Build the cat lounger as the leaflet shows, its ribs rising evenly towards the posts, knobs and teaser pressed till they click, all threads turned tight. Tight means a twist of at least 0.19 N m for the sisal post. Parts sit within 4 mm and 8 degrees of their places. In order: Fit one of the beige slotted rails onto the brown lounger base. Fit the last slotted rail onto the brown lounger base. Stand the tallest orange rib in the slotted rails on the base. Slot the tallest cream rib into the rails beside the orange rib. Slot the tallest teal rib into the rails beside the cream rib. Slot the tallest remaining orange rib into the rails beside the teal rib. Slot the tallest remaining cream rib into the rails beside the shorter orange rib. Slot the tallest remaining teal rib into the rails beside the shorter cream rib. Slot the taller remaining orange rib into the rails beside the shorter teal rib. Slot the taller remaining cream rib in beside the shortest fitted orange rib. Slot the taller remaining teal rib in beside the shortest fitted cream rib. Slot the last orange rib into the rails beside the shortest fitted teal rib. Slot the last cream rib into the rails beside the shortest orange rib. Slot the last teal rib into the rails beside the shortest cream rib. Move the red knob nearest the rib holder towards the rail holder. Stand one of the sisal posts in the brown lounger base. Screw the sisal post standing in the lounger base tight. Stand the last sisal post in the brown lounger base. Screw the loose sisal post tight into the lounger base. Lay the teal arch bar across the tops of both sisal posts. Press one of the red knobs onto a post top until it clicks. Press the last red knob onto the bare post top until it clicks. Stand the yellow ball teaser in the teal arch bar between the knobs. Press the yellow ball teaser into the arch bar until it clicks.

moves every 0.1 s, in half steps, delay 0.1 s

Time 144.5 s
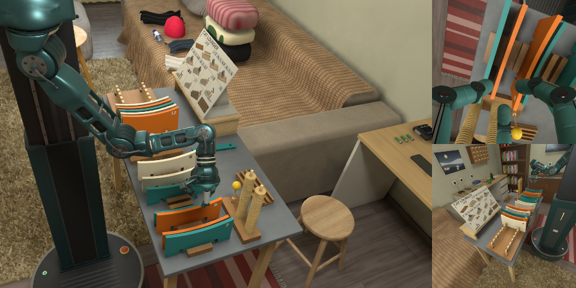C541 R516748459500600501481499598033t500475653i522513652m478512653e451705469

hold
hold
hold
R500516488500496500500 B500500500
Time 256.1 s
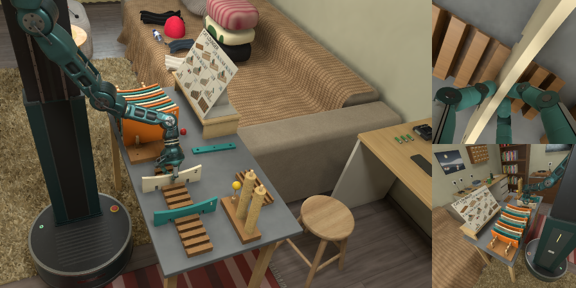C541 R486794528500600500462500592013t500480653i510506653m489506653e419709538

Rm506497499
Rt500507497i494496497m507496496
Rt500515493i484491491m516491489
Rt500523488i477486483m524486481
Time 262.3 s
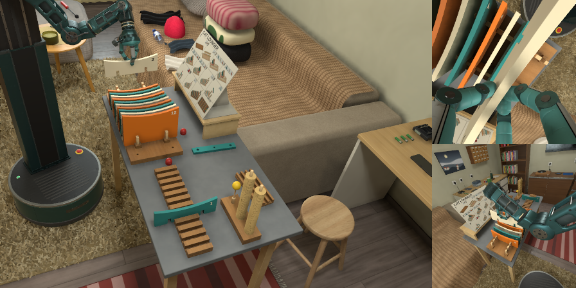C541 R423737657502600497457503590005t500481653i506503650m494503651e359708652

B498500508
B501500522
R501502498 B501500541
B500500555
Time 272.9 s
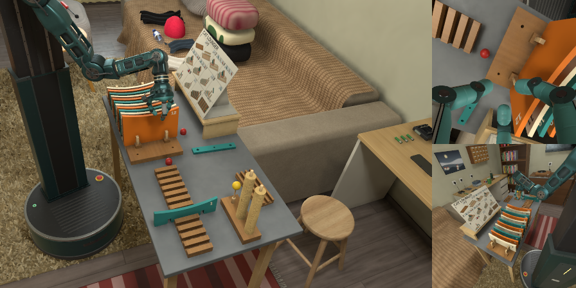C541 R472749570499600501468498595033t500475653i522512652m478512652e401709586

B572500500
B569500501
B564500500
B560500500
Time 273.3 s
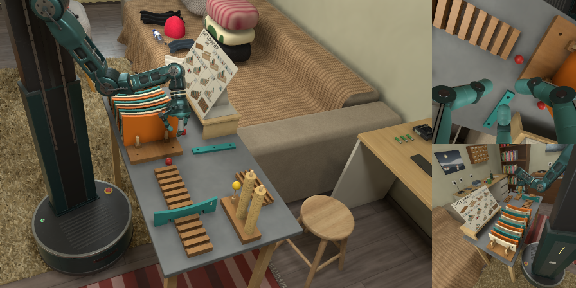C541 R490750546499600502468498595033t500475653i522512652m478512652e419709562

B555500500
B548500501
B542500502
R476498505498500499500 B534500501
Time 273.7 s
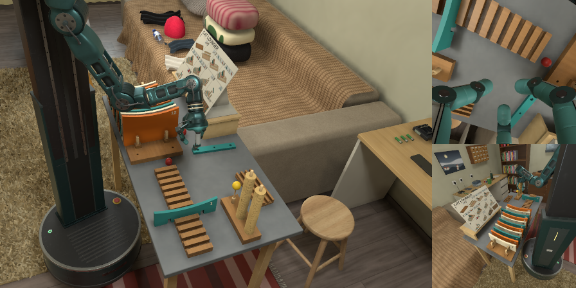C541 R507750531498600501467498594033t500475653i522512652m478512652e431710545

B525500498
B517500499
B509500497
B505500489
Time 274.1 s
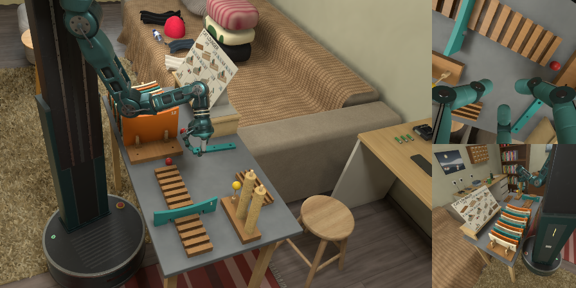C541 R510750523498600502467498594033t500475653i522512652m478512652e434712536

R509502512 B502500474
R538516511 B499500461
B499500452
B499500455
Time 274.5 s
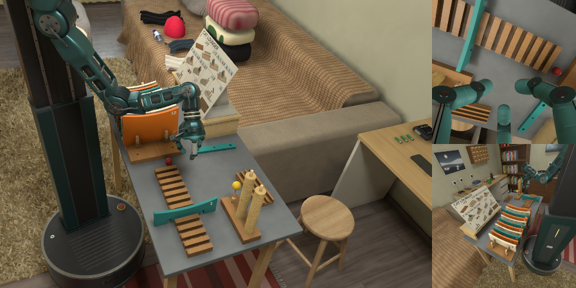C541 R504747512501600501475499597033t500475653i522512652m478512652e440709532

B499500467
hold
R475492495
hold
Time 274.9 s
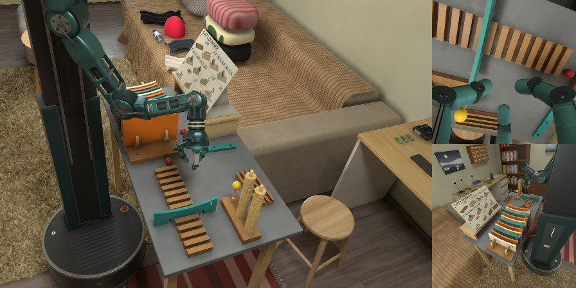C541 R506750504498600501482499598033t500475653i522512652m478512652e439709526

hold
hold
hold
hold
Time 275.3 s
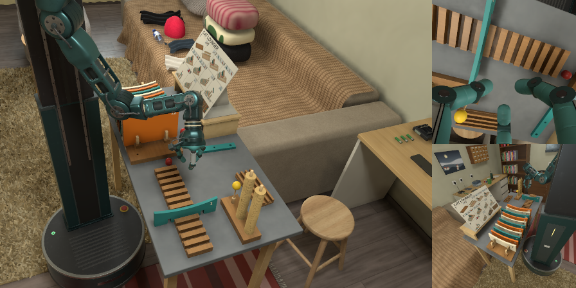C541 R504749504499600501482498598033t500475653i522512652m478512652e439709527

R495500497
hold
hold
R505520491500496500500
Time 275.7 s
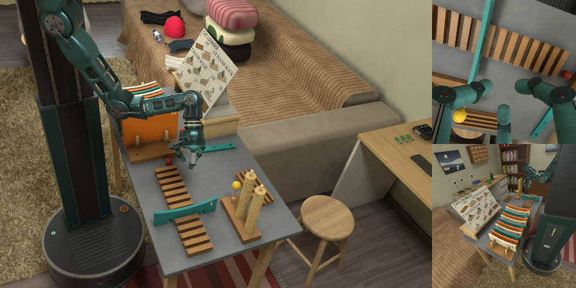C541 R503749504499600501482499598033t500475653i522512652m478512652e439709527

R507538483500494500500
R501560470500488500500
R496576456498484499500
R494592448498482499500
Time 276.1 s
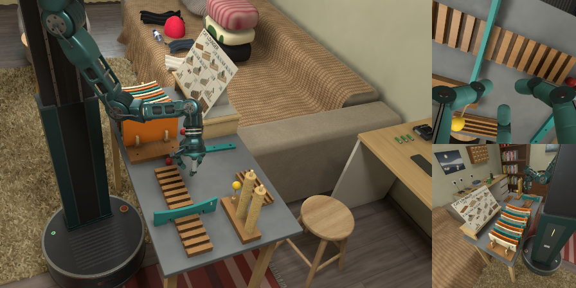C541 R504757500499600501476499597033t500475653i522512652m478512652e437710526

R496602444499482497500
R499604451499484497500
R501598459499488497500
R501576470498492499500
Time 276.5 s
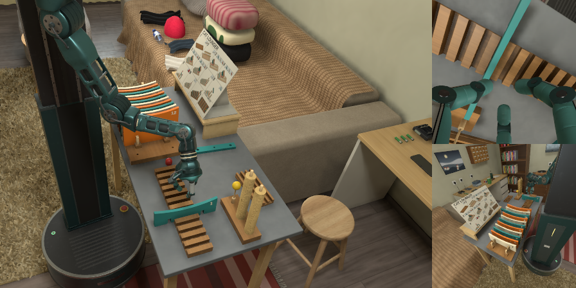C541 R503777490499600501465499594033t500475653i522512652m478512652e434711522

R499554481498496499500
R501528491
hold
hold
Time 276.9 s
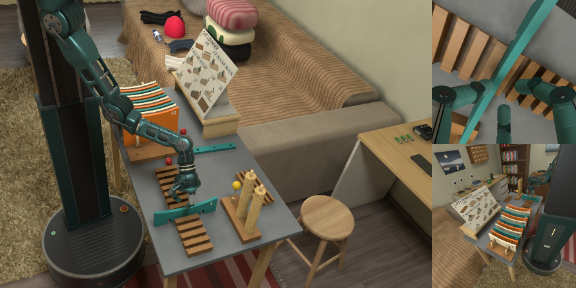C541 R503786487500600500462500593033t500475653i522512652m478512652e436710520

hold
hold
R502506497
R505506496
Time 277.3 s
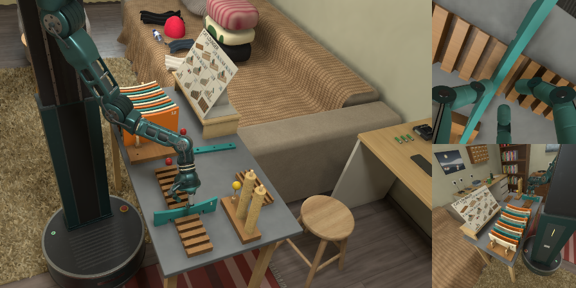C541 R503786487500600500462500593033t500475653i522512652m478512652e436710520

R506506494
hold
hold
hold
R503516499500498500500
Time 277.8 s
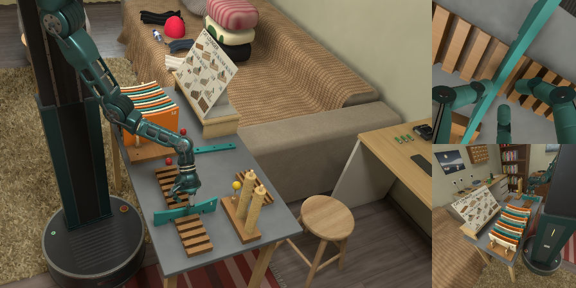C541 R503786486500600500462500593033t500475653i522512652m478512652e437709520

R503528499
R503534499
R504534498499500497500
R504534498
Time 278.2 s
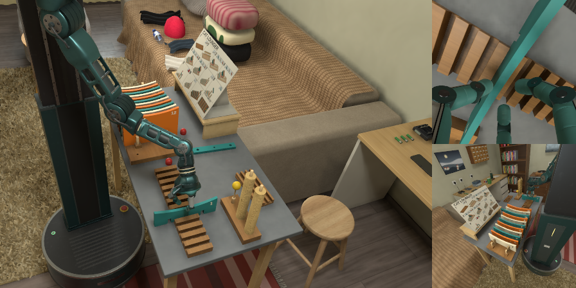C541 R503790487500600500461500592033t500475653i522512652m478512652e439708519

R502530497
R504518498500500500500
R504510498
hold
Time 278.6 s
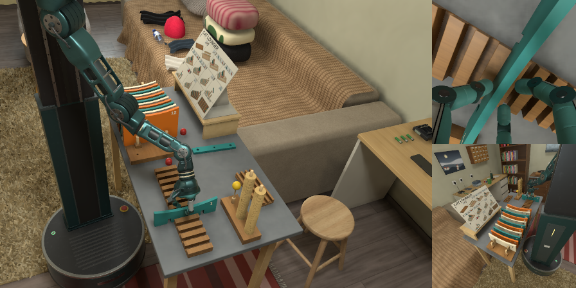C541 R503795486501600500461500592033t500475653i522512652m478512652e441706518

Rt500503500i498499500m502499500
Rt500505500i496498500m504498500
Rt500505500
Rt500505500i496498500m504498500
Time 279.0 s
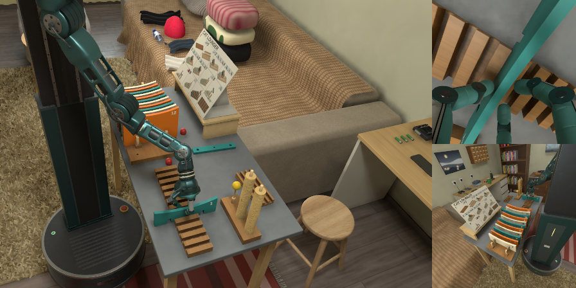C541 R503795487501600500461500592029t500477653i520512652m480512652e441706518

Rt500505500i496498500m504498500
Rt500505500i496498500m504498500
Rt500501500i496498500m504498500
Ri495497500m500500499
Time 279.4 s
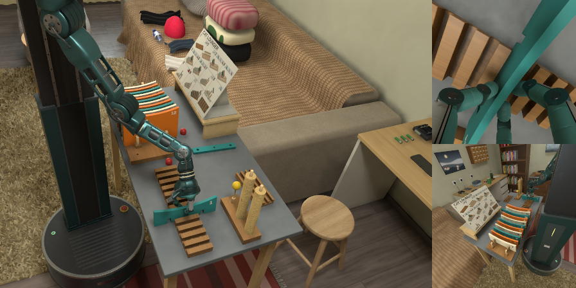C541 R503795486501600500461500592019t500483653i516509653m484509653e441706518

Rm499500499
Ri495497499m499501500
Ri494497499
Ri494497499
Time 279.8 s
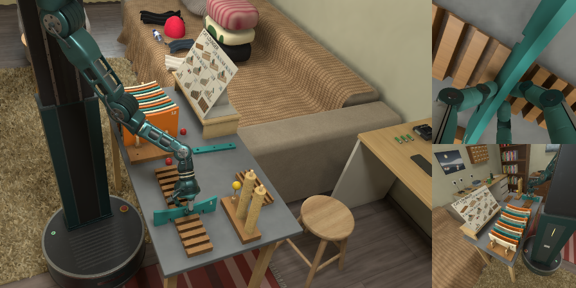C541 R503795486501600500461500592018t500481653i513507653m484509652e441706518

Ri494496499
Ri493496499
Rt500503498i497498498m501499499
Rt500511495i488493492m511494495
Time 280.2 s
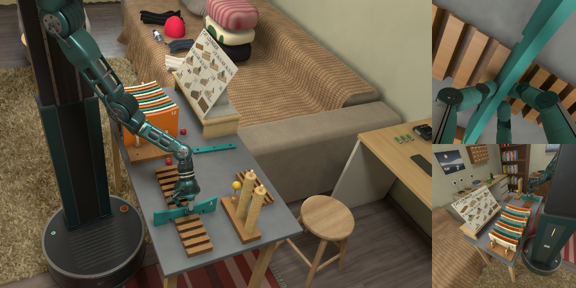C541 R503795486501600500461500592016t500480654i510506654m484509653e441706518

Rt500519490i479488484m520488488
Rt500524487i473484478m524486483
Rt500525487i475486480m516491489
Rt500524487i477486482m513492491
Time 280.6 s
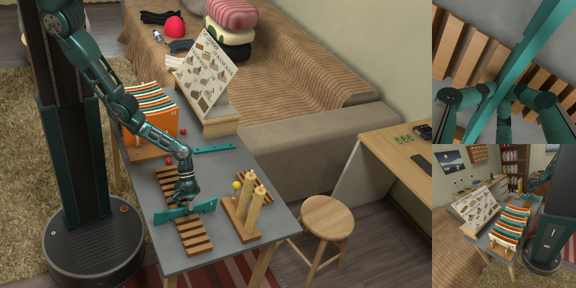C541 R503795486501600500461500592006t500481653i506503651m493504648e441706518

Ri478486482
Ri478486483m512492492
Ri478486483m512492492
R504502498t500525487i479485483m512492492
R504490498i479485483m512492492
R503474499t500524487i477486481m516491488
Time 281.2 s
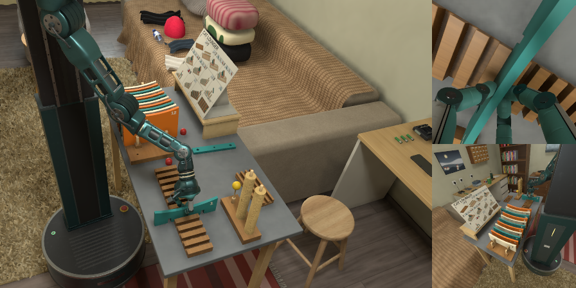C541 R503795486500600500461500592005t500481653i506503651m493504648e441706518

R503462499
R503454499
R499452502500502500500
R500450507500504500500
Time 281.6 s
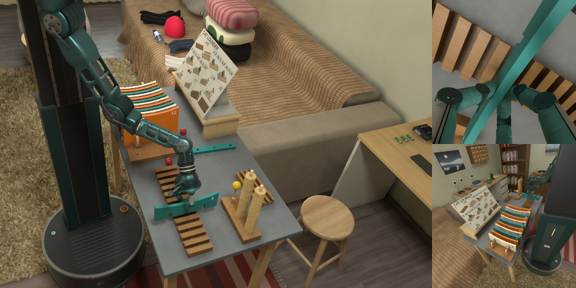C541 R504786487501600500462501592005t500481653i506503651m494504648e437709520

R501438514500510500500
R500420521499514502500
R497406528500518500500
R496400530500522500500
